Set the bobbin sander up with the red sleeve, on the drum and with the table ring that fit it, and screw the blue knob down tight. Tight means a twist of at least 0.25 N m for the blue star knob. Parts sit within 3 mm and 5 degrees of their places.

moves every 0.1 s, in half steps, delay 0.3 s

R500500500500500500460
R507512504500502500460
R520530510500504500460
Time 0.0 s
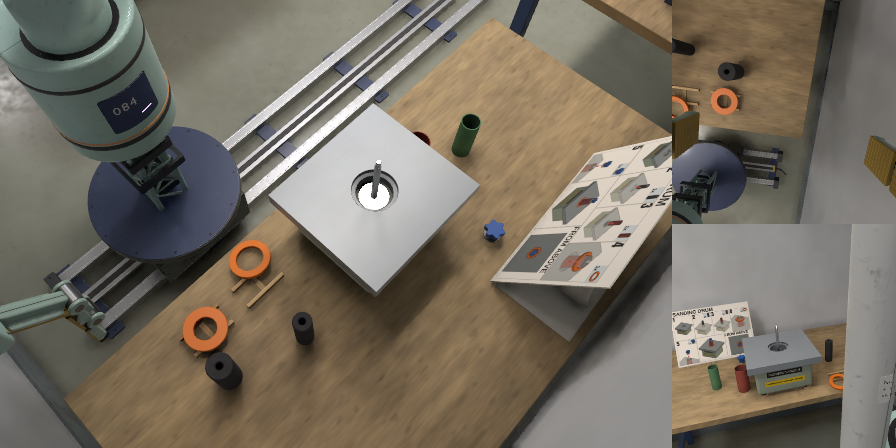C565 R413667274500600500431500428176e388530377

R535556520500508500500
R546578528500512500460
R554592531498514499460
R558594531498514499460
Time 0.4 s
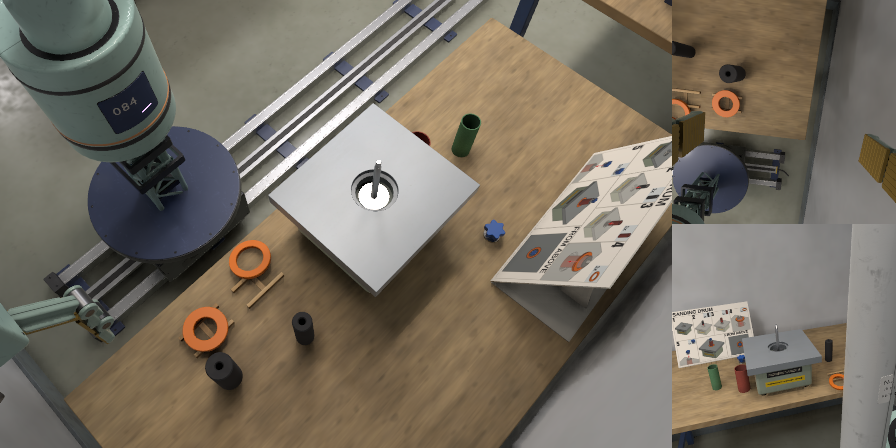C565 R415671275500600500429500430161e389530376

R557594533498514499460
R556596531499512497460
R554596531499512497500
R552596531501514498500
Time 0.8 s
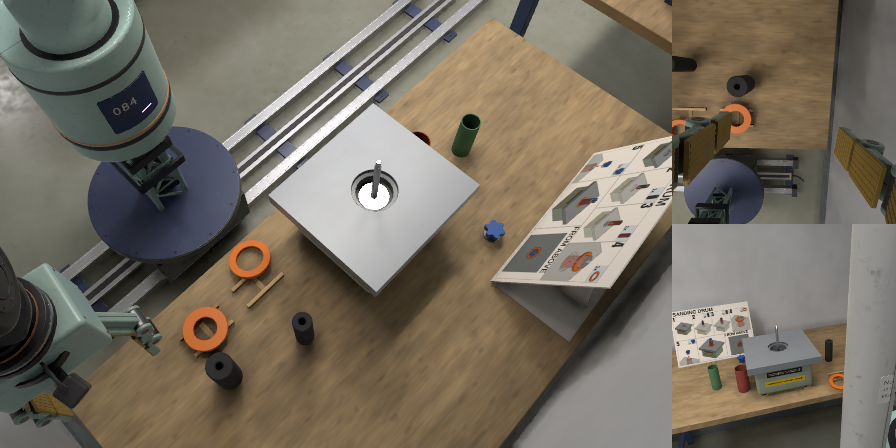C565 R428693283499600500421499438106e399536371

R554596531499514497500
R553598529499514497500
R546598530499514497500
R544600524499514497500
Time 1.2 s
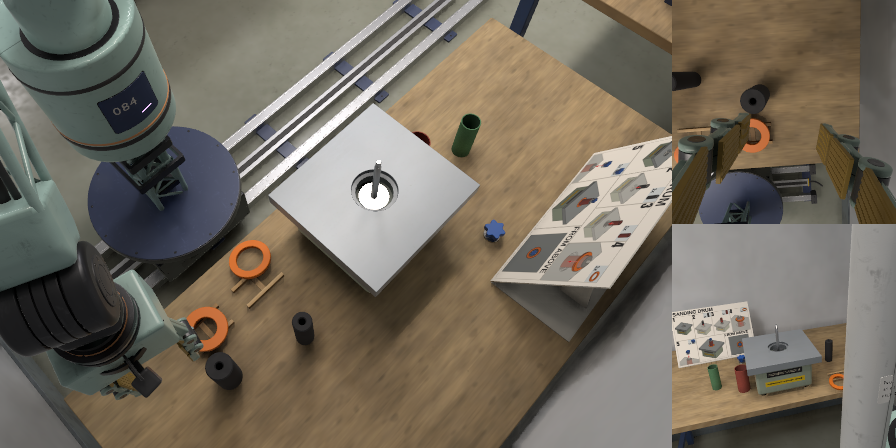C565 R438711288499600501416499446080e406541365

R531584518499510497500
R519562512499506497500
R508534506
R502512501
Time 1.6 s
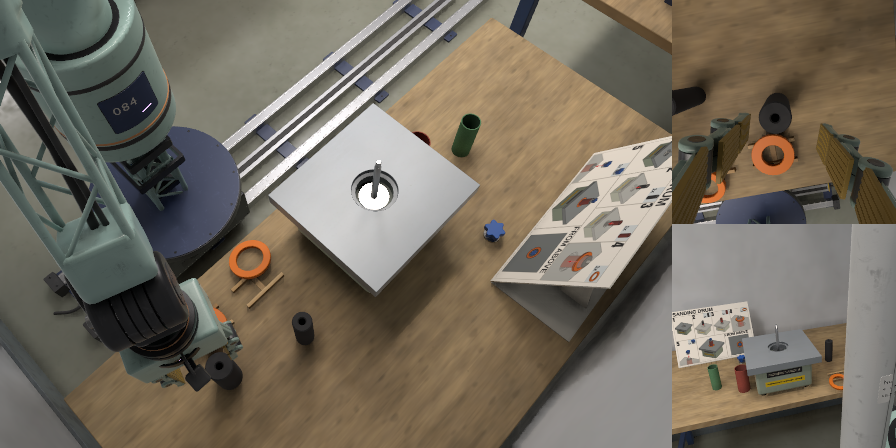C565 R448732294499600501411499455080e417551357

hold
hold
R500504500
R500516500
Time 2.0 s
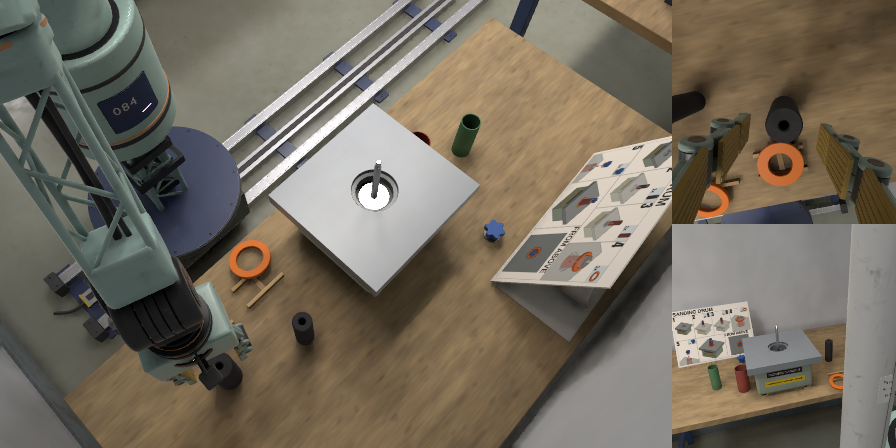C565 R450739295500600500410500456080e421556354

R500530500
R500546500
R500552500
R500548500
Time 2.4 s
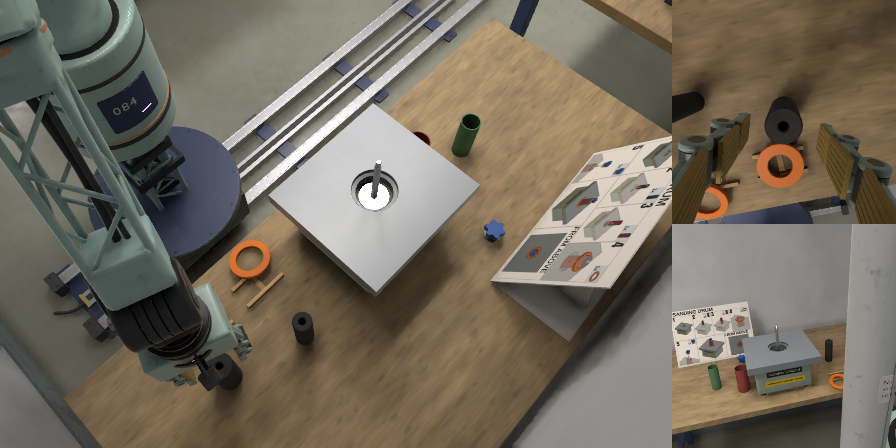C565 R450742295500600500410500456080e421558352

R500536500
R500518500
hold
hold
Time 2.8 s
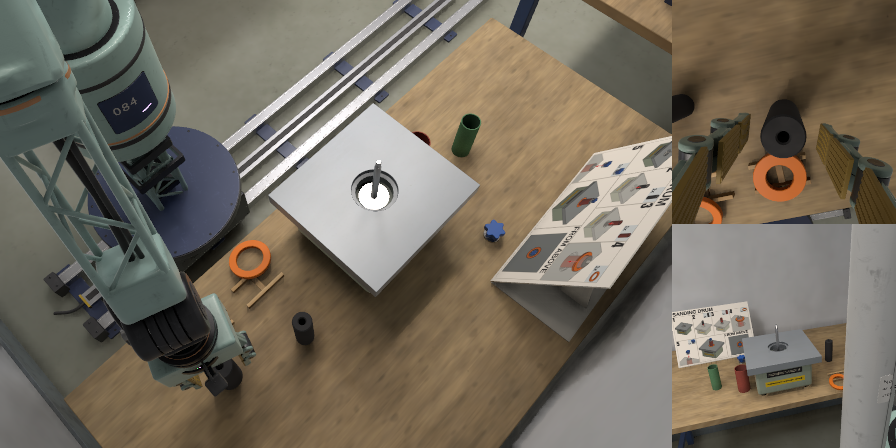C565 R450751295500600501410500456080e423563348

R502498501498500499460
R502500501500500500460
R500500500500500500460
R498500499500500500461
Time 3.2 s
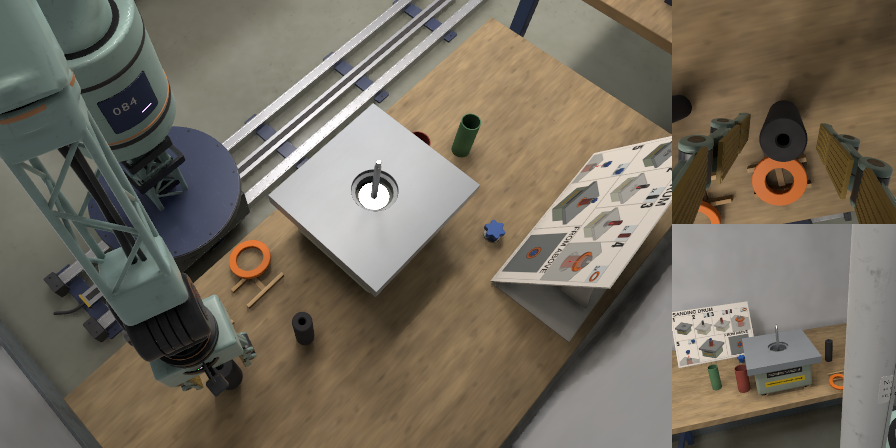C565 R450752295500600500410500456080e424565347

hold
hold
hold
hold
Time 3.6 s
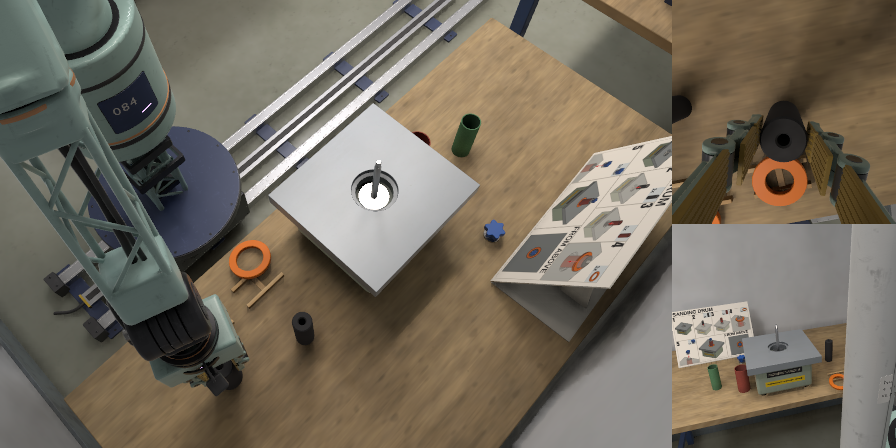C565 R450752295500600500410500456050e424565347

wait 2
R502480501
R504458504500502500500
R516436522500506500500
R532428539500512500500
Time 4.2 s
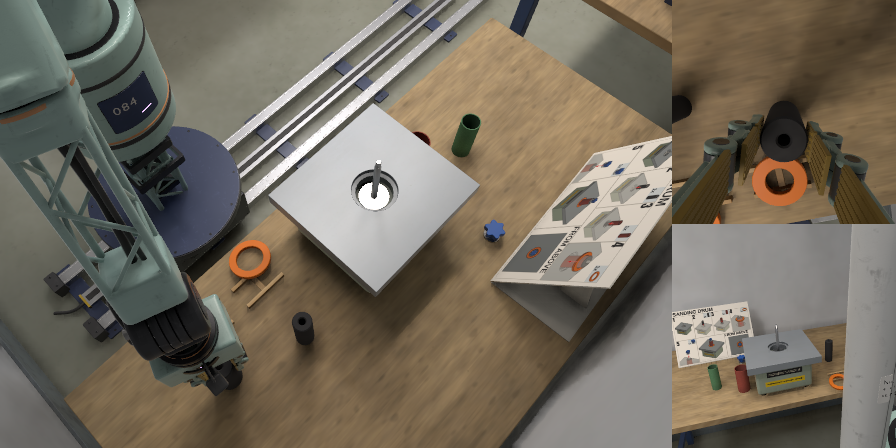C565 R450752295500600500410500456049e424565347

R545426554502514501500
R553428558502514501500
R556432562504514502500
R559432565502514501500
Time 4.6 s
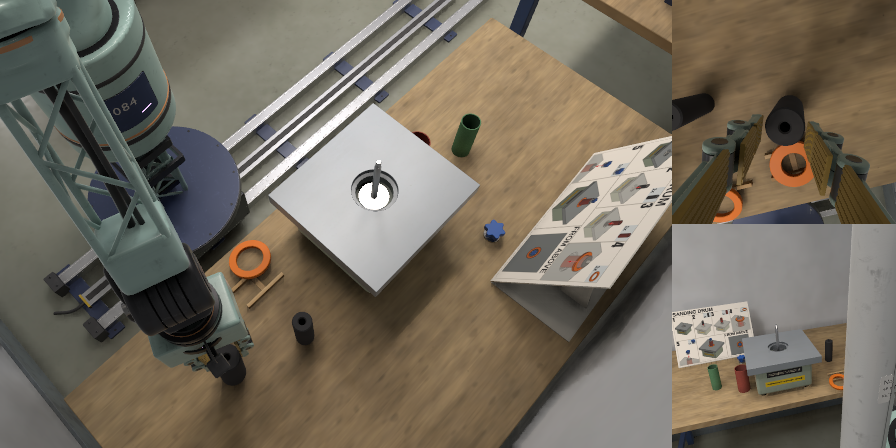C565 R454739301501600499408500462051e423556355

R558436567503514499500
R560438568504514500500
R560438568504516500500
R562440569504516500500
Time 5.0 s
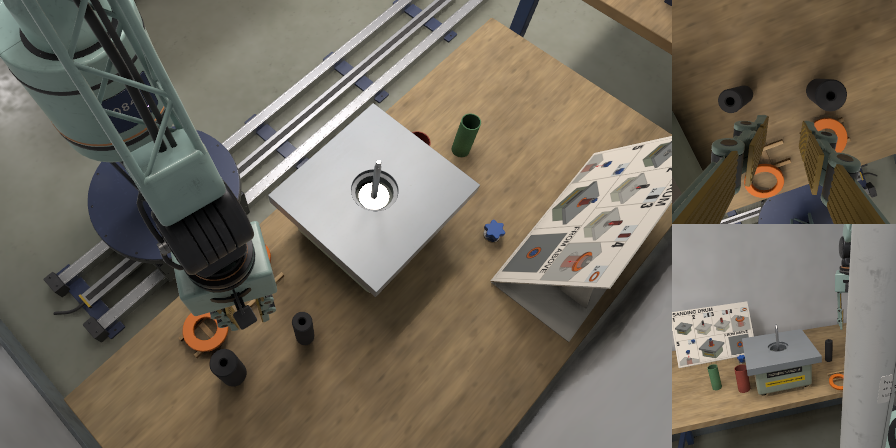C565 R466724314500600498404499472039e427545371

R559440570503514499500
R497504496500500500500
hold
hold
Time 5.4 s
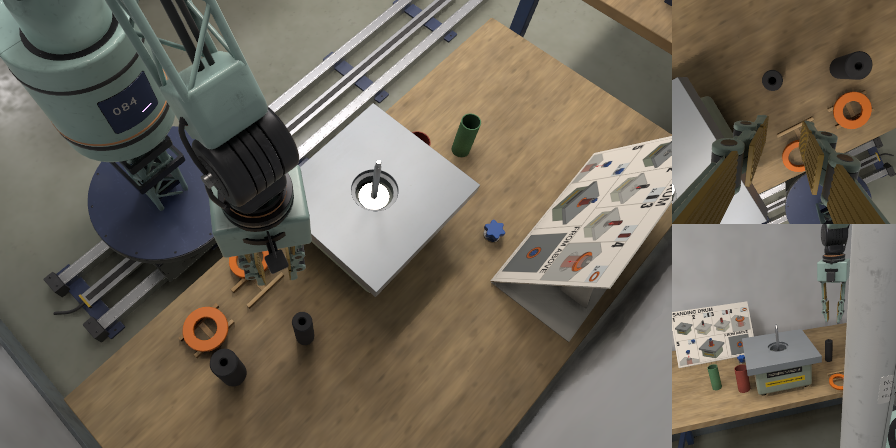C565 R480709330499600498401499484039e429535389

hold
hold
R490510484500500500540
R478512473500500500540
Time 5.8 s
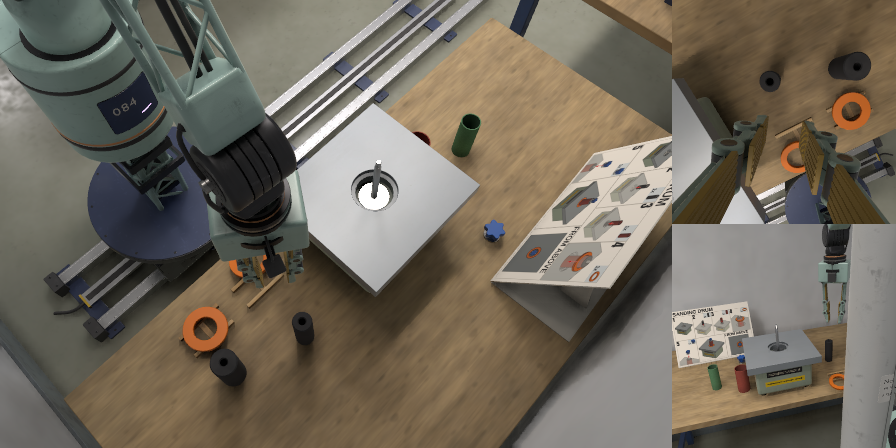C565 R477712327500600498402499482039e429537386

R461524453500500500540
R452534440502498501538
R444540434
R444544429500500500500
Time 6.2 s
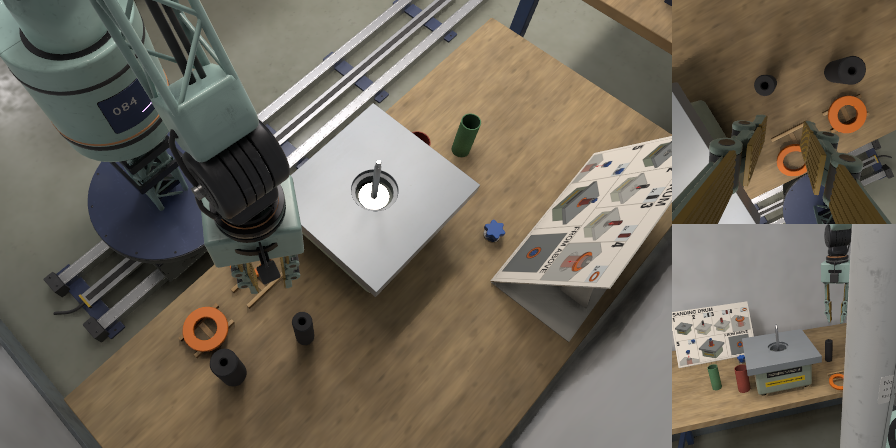C565 R474715323499600498402499482048e428538383

R444548434
R446552435
R453558443497500501500
R459558452
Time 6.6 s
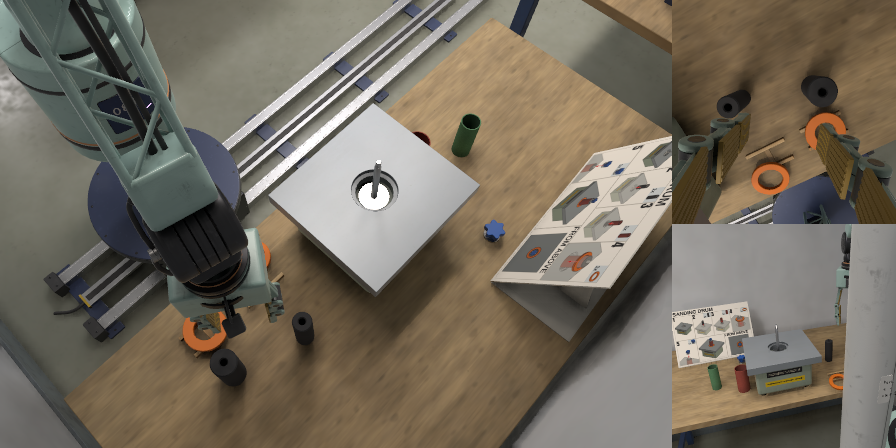C565 R462723309500600501402500481080e425544371

R475552470497500501500
R488538485
R497520496
hold
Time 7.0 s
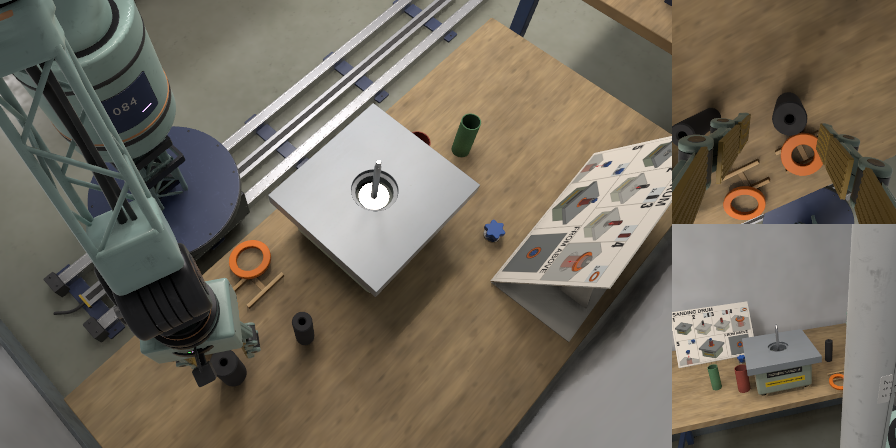C565 R452735297500600501402500481080e421553358

hold
hold
R500514500
R499530502
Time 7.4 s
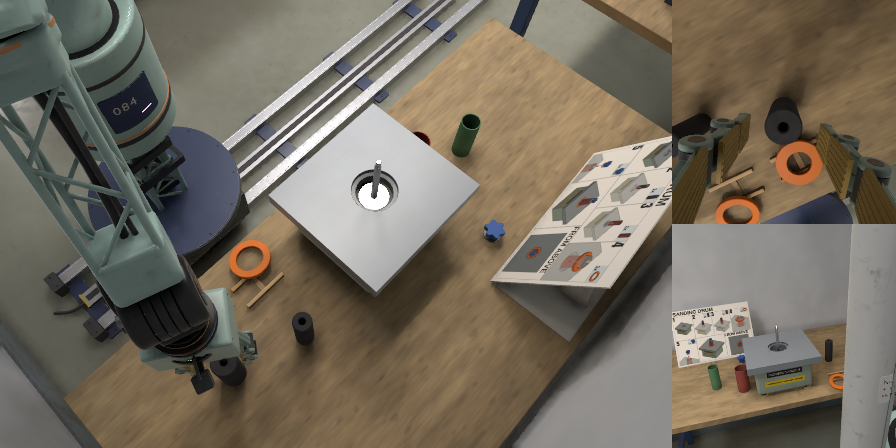C565 R452739296500600500402500481080e422557354

R499546502
R501552503498500499500
R499546502
R500534500
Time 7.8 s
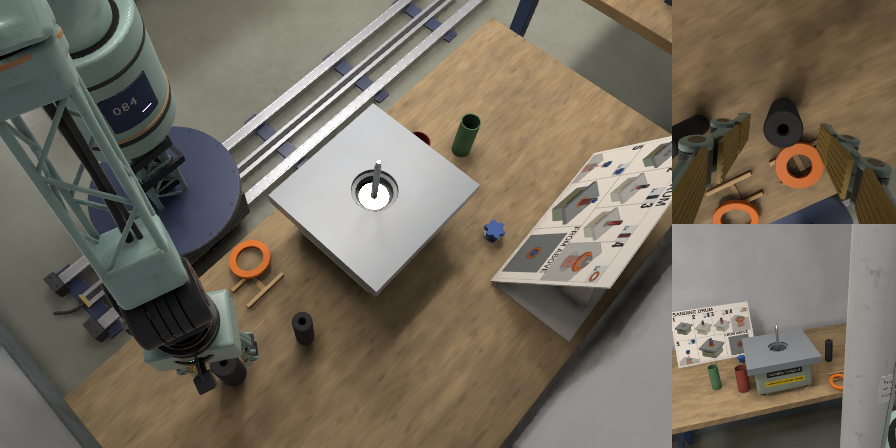C565 R451745296499600500402499481080e423560351

R500516500
hold
hold
R499498502500500500460
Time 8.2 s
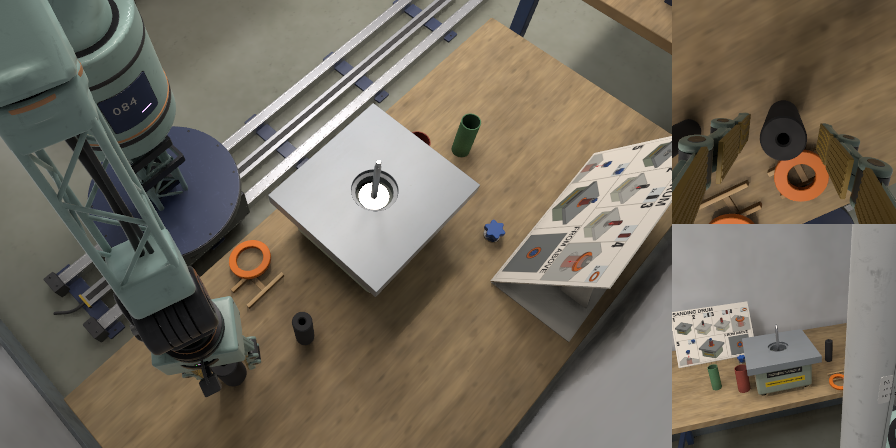C565 R451752297500600500402500481080e425564348

R500500500500500500460
R500500500500500500460
R500500500500500500469
hold
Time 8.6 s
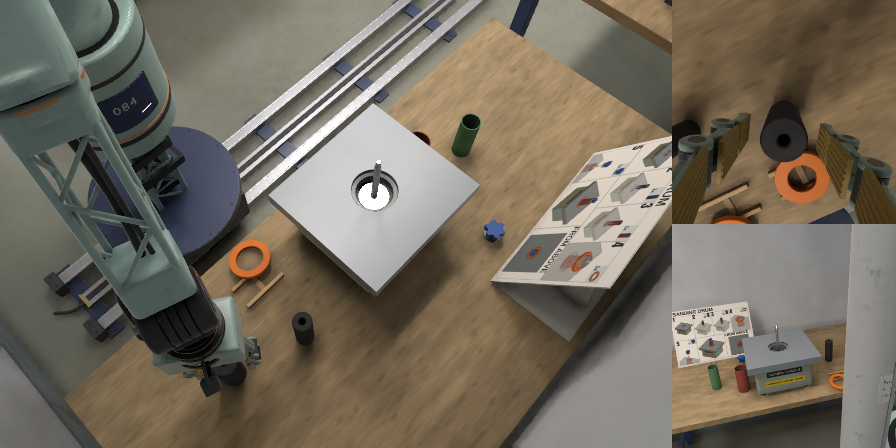C565 R452752297500600500402500481076e425565348

hold
hold
hold
R500480500
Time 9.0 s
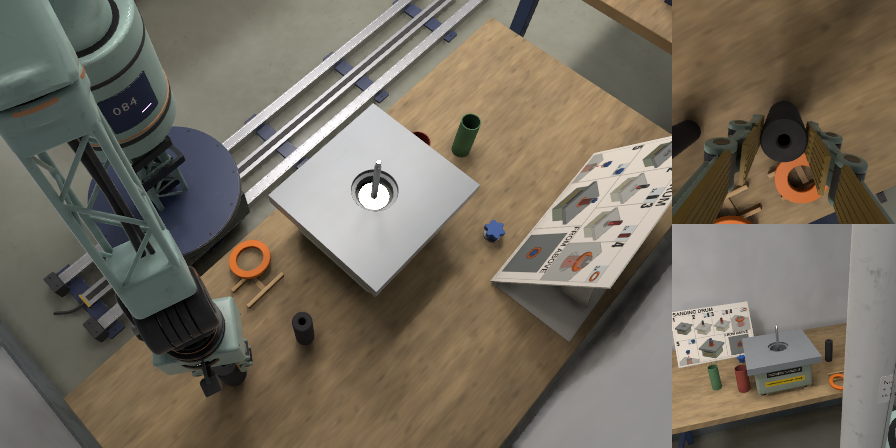C565 R452752297500600500402500481049e425565348

R504458504500502500500
R517436520500506500500
R531428536500508500500
R544424551502510501500
R551426559502512501500
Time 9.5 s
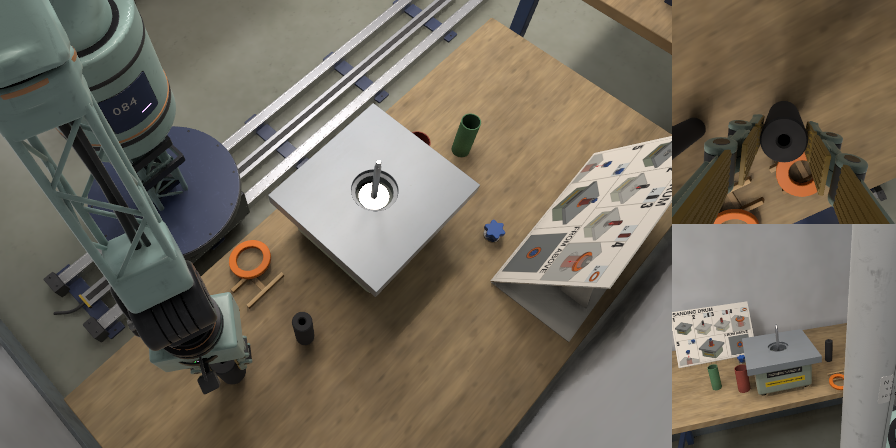C565 R452747297500600499402500482049e424562350

R553430563502512501500
R555432564503510499500
R557434565503510499500
R559436565503512499500
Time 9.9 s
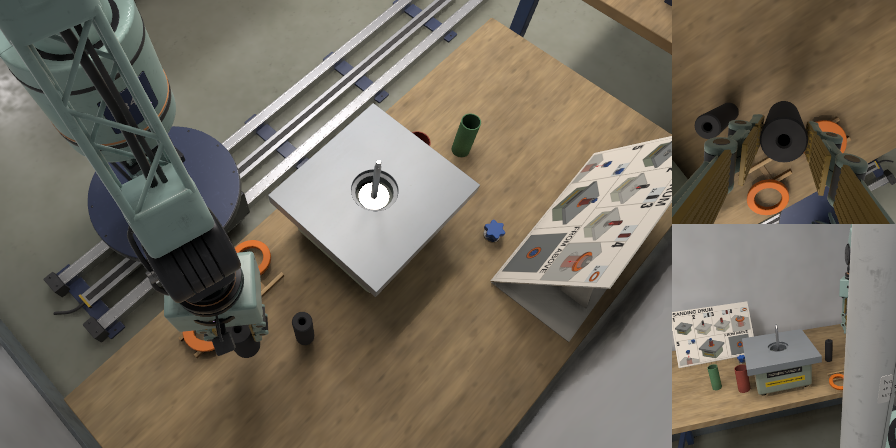C565 R463730310499600498400499491049e427548368

R560436568503512499500
R560438568504512497500
R559440570504512497500
R560440568503512499500
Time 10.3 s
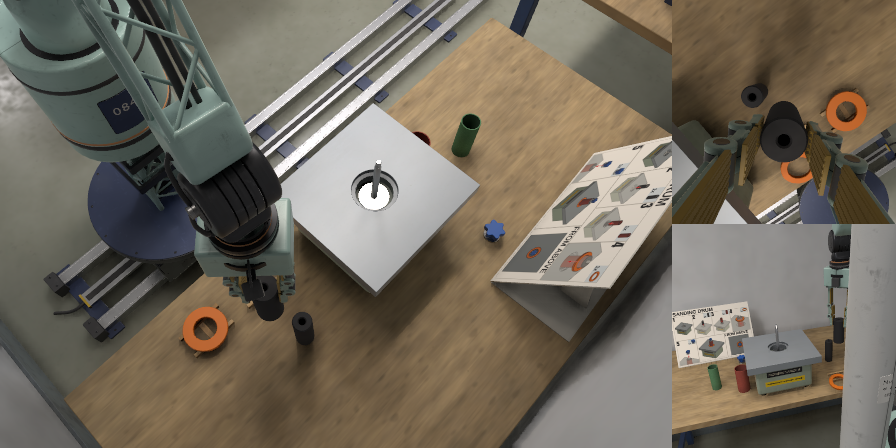C565 R473717322499600498400499498049e429541379

R562440569503512499500
R562442569504512500500
R561444571504510497500
R561444571504510497500
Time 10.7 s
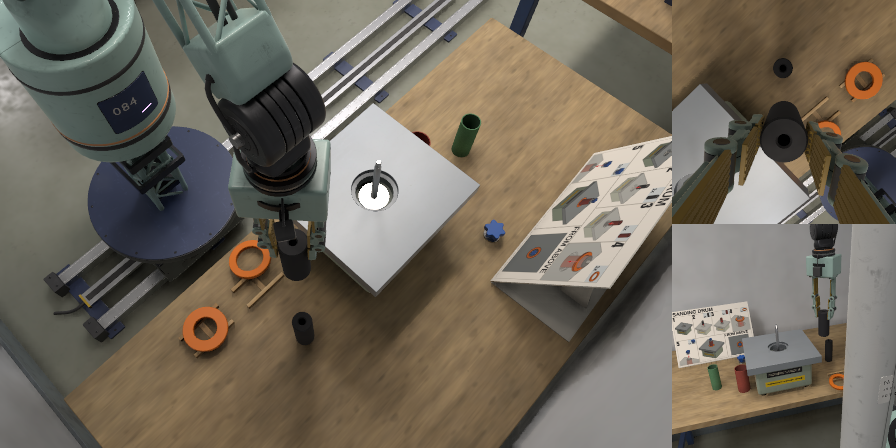C565 R486705337499600498400500507049e430534393

R562446572503512499500
R565448571503512499500
R564450573503512499500
R564452573504512497500
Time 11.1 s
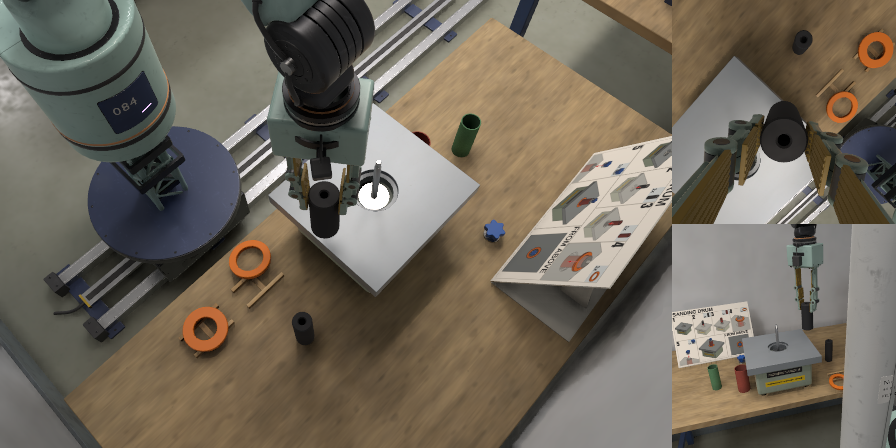C565 R498693352499600498401500516049e431529406

R564458573504510497500
R561470566504510497500
R545488549
R529504531504504497500
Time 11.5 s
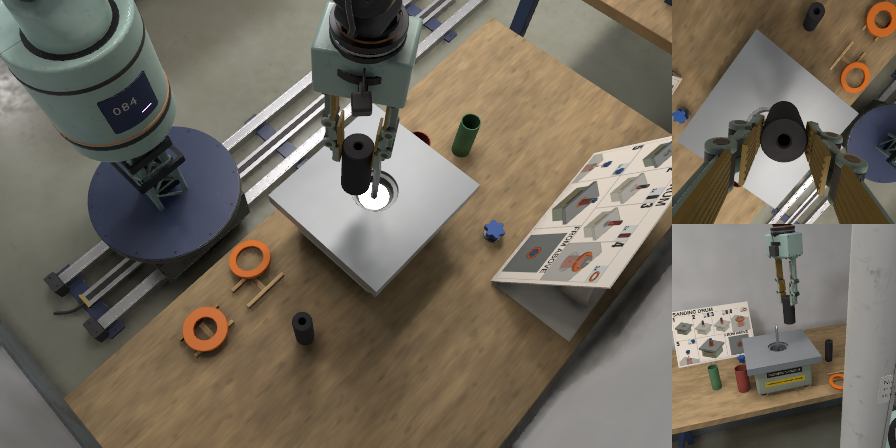C565 R513682369499600498403500525049e434525419

R513508513
hold
hold
R501498498500500500500
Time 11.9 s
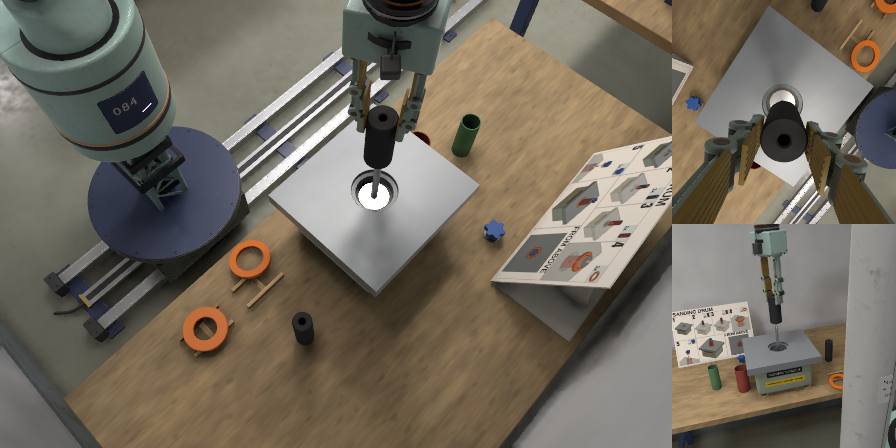C565 R520681377499600499404500529049e437526422

hold
R500502500
R500508496
R501518494
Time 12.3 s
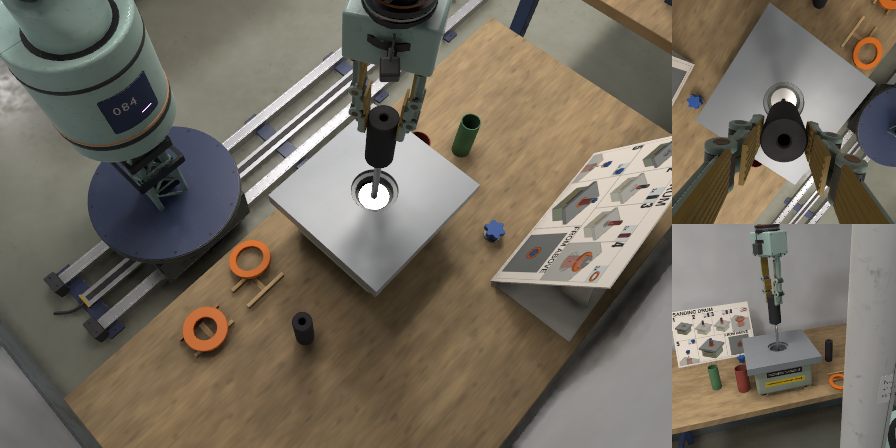C565 R520681376500600500404500529049e437526422

R501526494
R501530498
R500532500
R500536500
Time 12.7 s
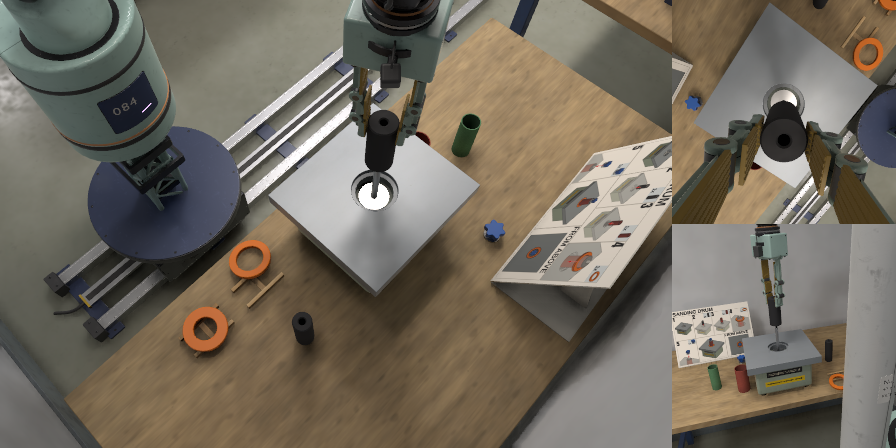C565 R520685376500600500404500529049e439527420

R498550499
R498564499
R500576500
R500578500
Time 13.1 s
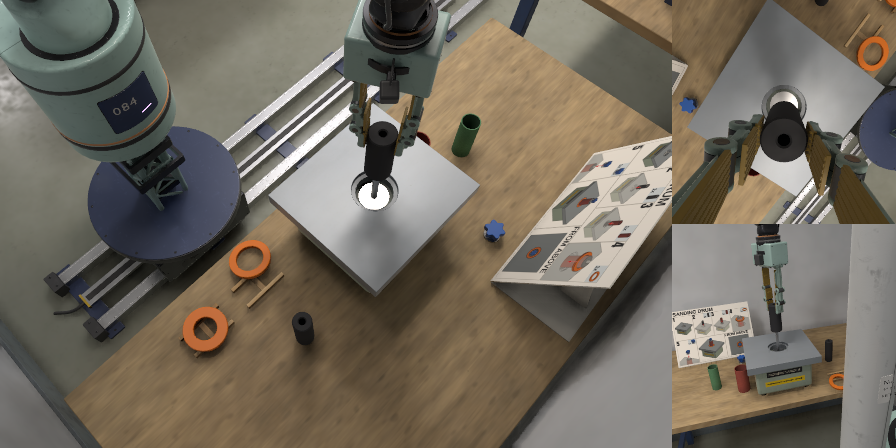C565 R520691375499600500404500529049e442529419

R500572500
R500560500
R500542500
R500526500
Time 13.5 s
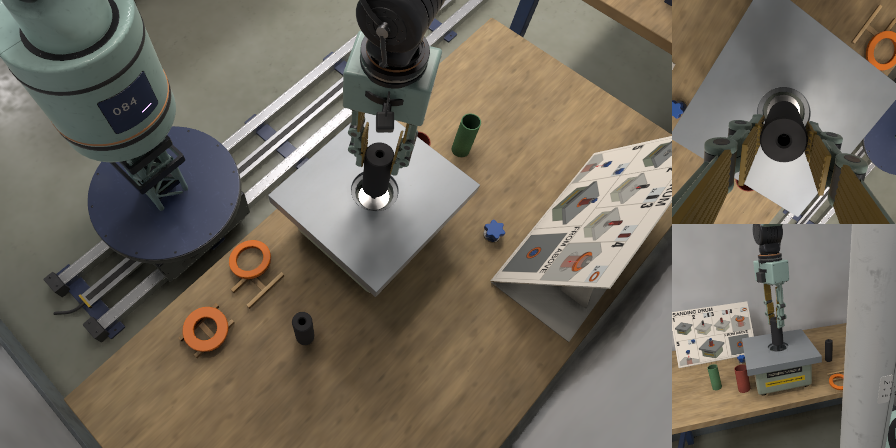C565 R520708376499600500404499529049e450535414

hold
hold
R500500500
hold
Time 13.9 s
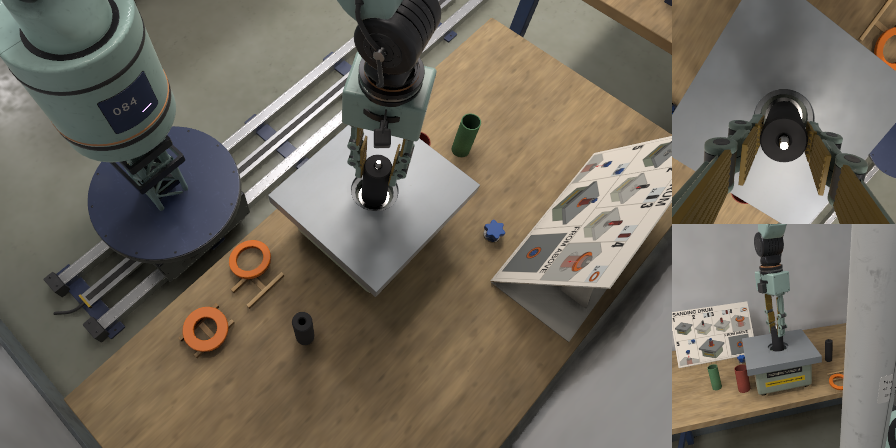C565 R520716376500600500404500529049e455540411

R498500499500500500525
hold
hold
hold
hold
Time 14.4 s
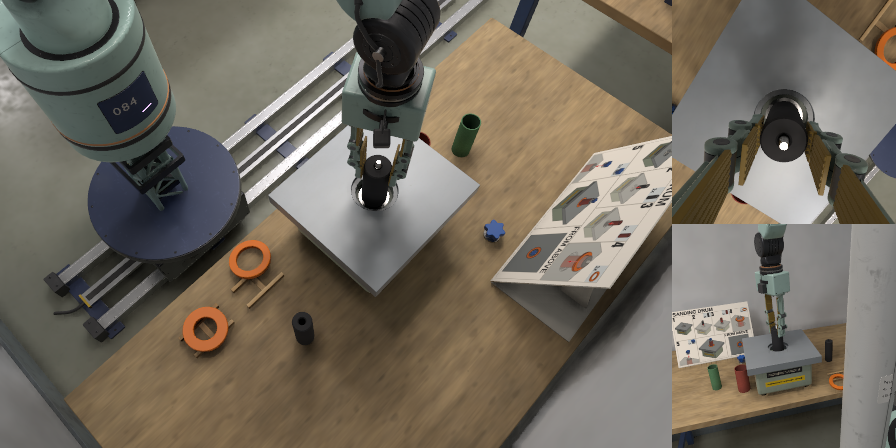C565 R520716376500600500404500529052e455540411

hold
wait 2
R502482501500500500503
R502460501500502500500
R503442504500506500500
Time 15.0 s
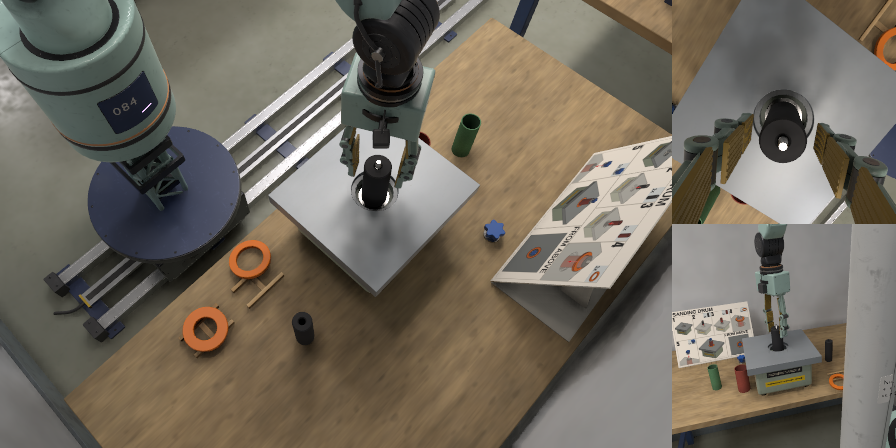C565 R520716375500600500404500529074e455540411

R510442512500512500500
R525456535502514501500
R542476559502516501500
R555500573499516502500
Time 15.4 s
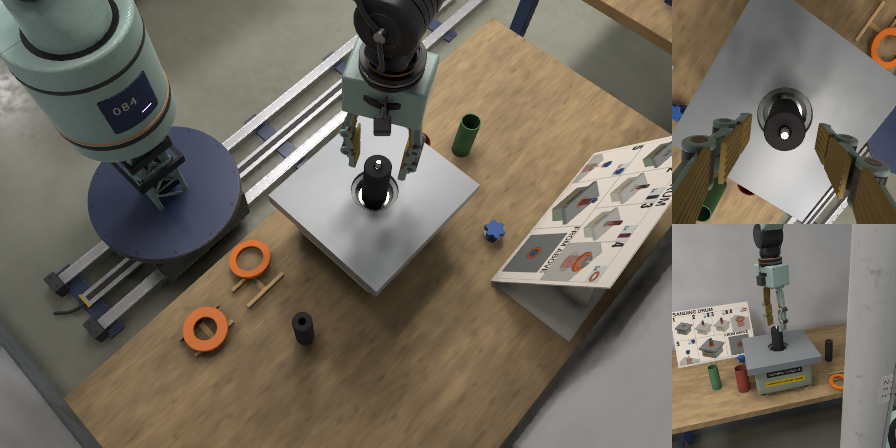C565 R521707376500600499405501532077e451536414

R561516580499518502500
R560532582502518501500
R557542578503520499500
R553554574502520496500
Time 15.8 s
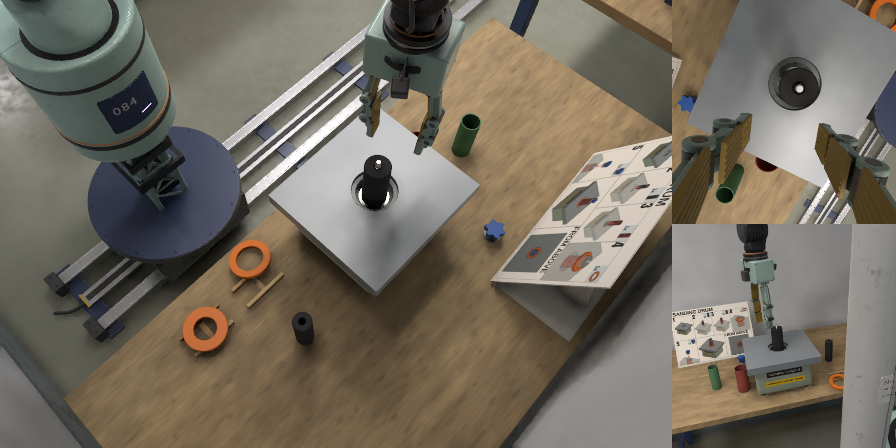C565 R530703388499600499410500543077e452535421

R548562569502518496500
R542574559502518496500
R535584547502518496500
R520590528502518496500
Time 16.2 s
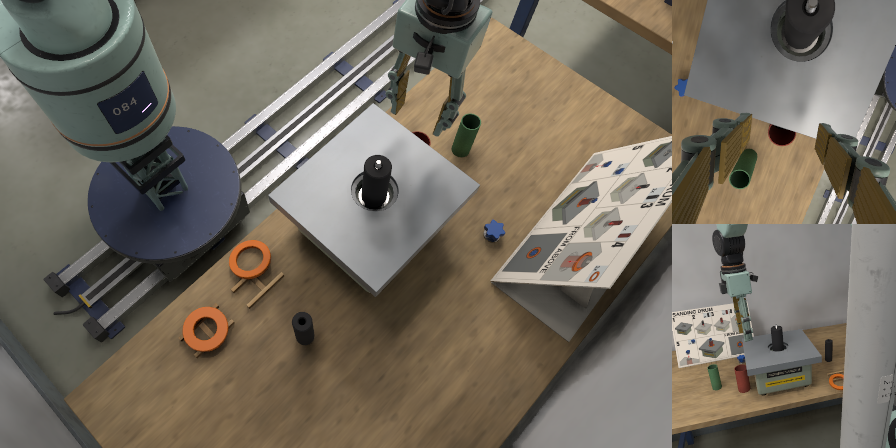C565 R543715406498600499418499557077e467543430

R506590510502516496500
R498572499503512495500
R496548496
R496522496502502496500
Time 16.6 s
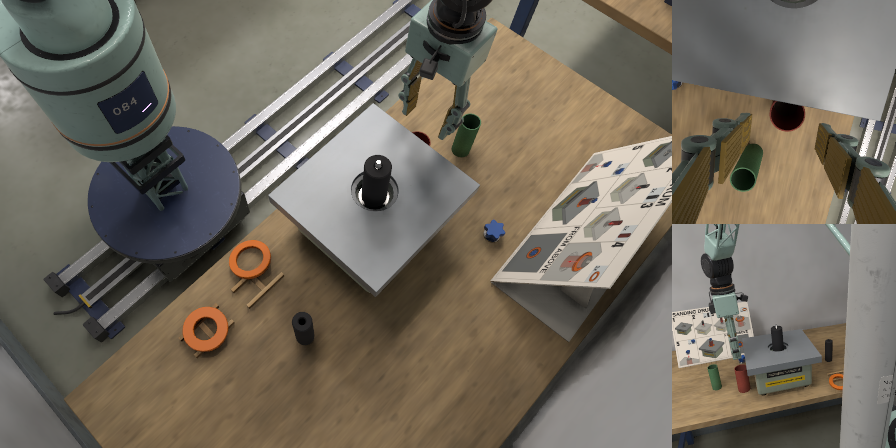C565 R548733413498600499426499567077e480554431

hold
hold
hold
R498516499
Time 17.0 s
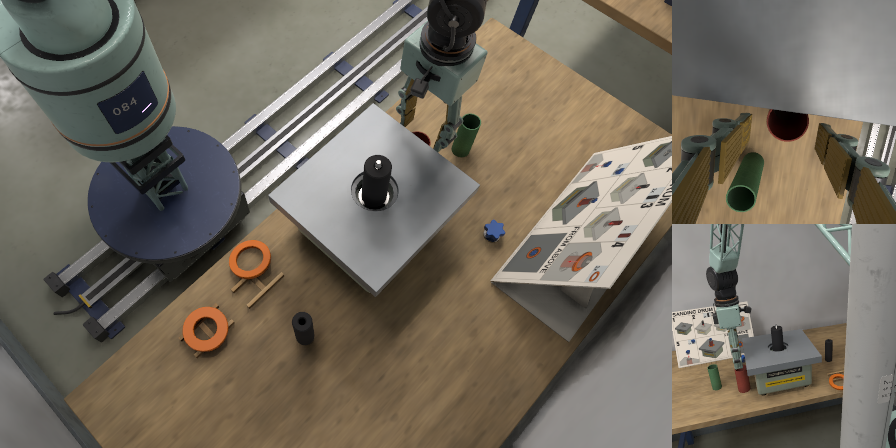C565 R547740413499600500428500569077e483557429

R497532501
R497550501
R497554501
R497550501
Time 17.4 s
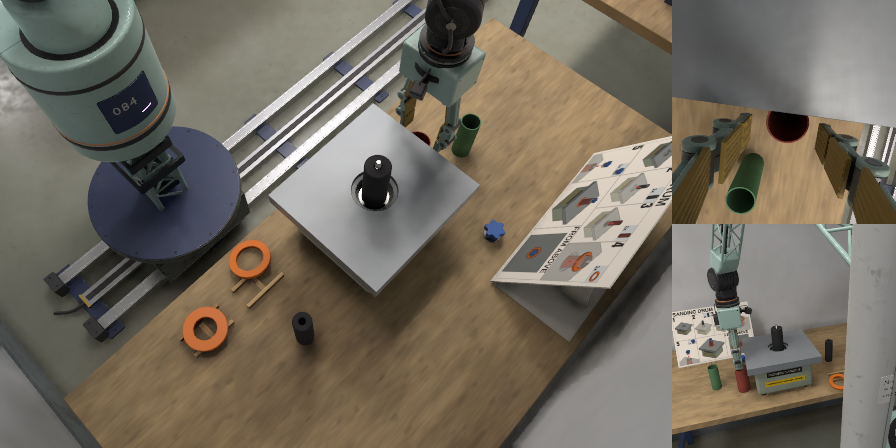C565 R547743413500600500428500569077e484559429

R497536501
R498518499
hold
R500498500
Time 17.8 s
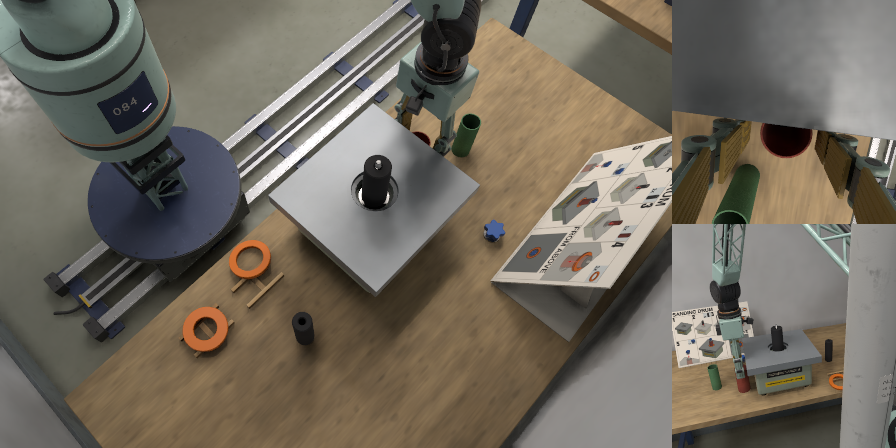C565 R546752413499600500428499569077e489565428

R502498501500500500468
R502500501
hold
hold
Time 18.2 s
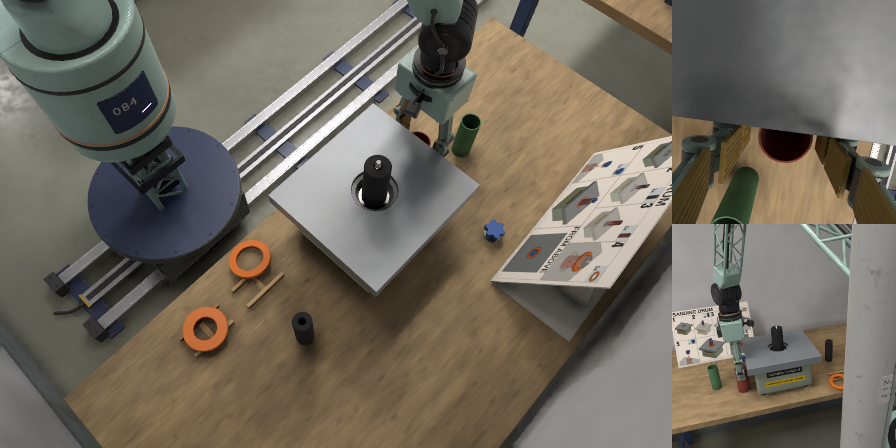C565 R546753413500600500428500569077e490566427

hold
hold
hold
hold
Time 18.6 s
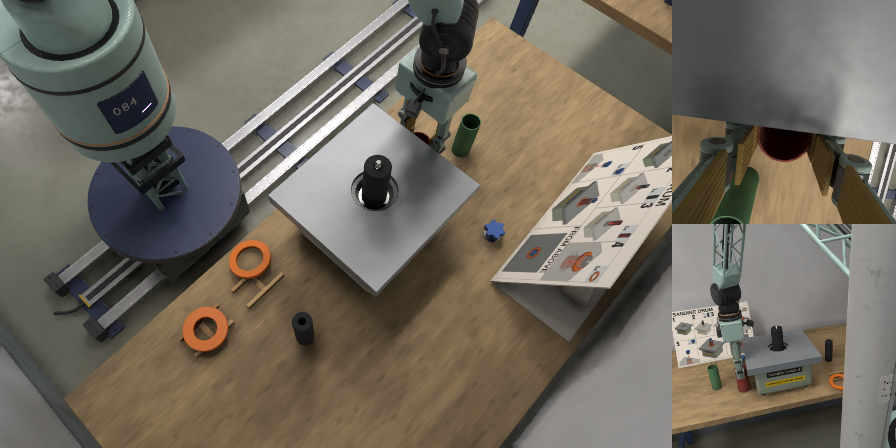C565 R546753413500600500428500569054e490566427

R502482514500498500500
R507462530500494500500
R509432545500486500500
R509416549500478500500
R503398542500474500500
R498392530501472503500
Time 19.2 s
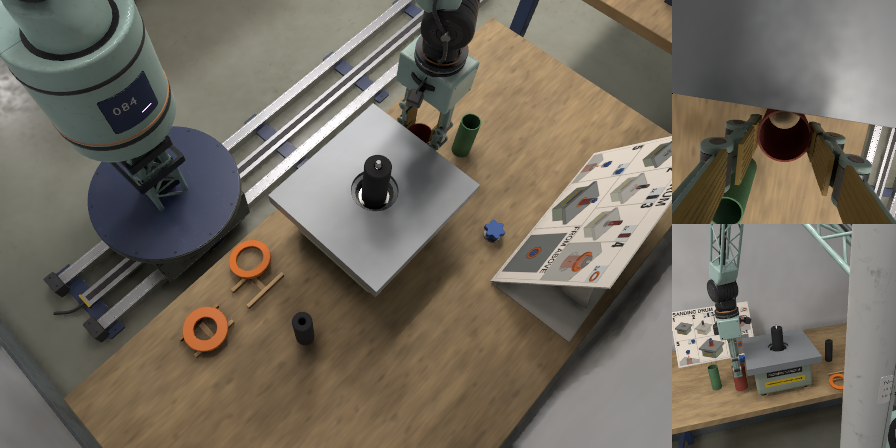C565 R547748417500600500426500567054e488563430

R490390511503472504500
R485390495503472504500
R477392475503472504500
R471396463501472503500
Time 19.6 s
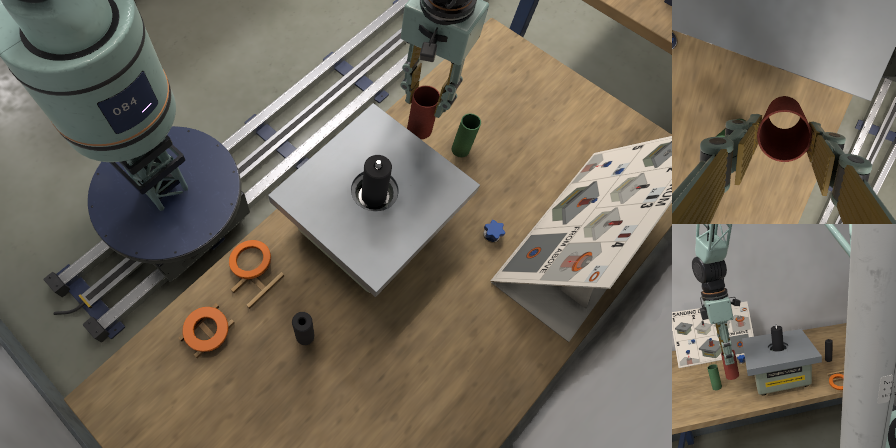C565 R547726425501600499414501551054e477550438

R467402450501472503500
R464408442501472503500
R461416431500472504500
R459422426498472504500
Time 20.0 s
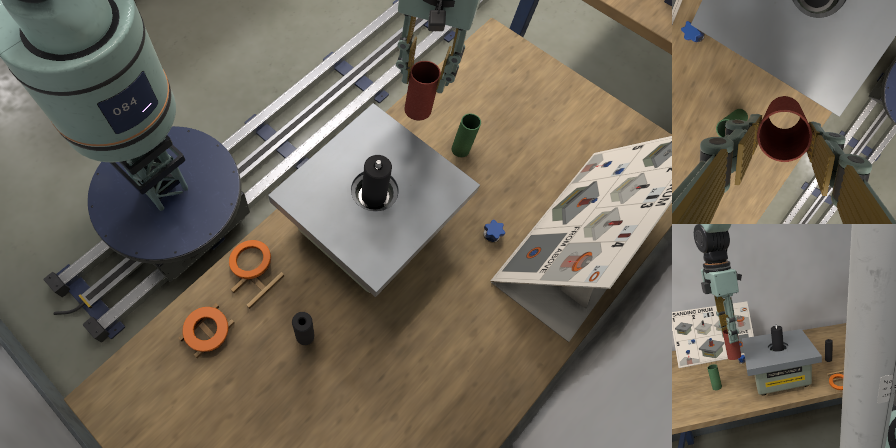C565 R541701418501600500405501530054e458535438

R457430420498472504500
R454436414498472504500
R452448409498472504500
R451460406498472504500
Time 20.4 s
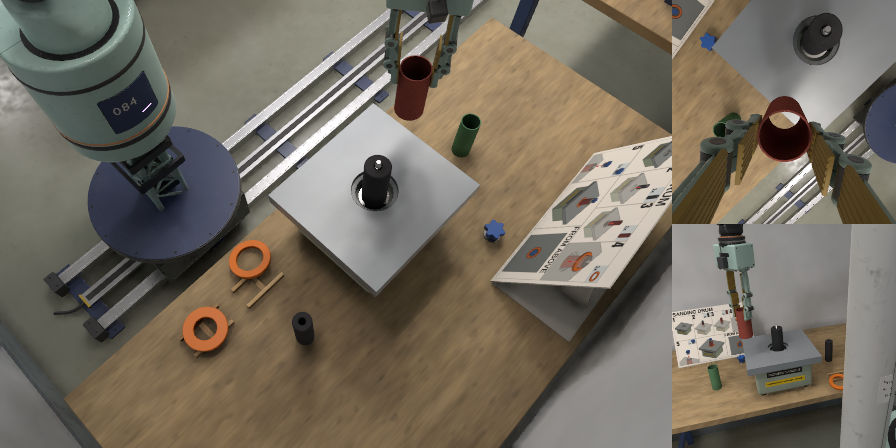C565 R533684403501600501400501509054e444527433

R456486410496474503500
R462510420496478503500
R473528446496486503500
R488536471496492503500
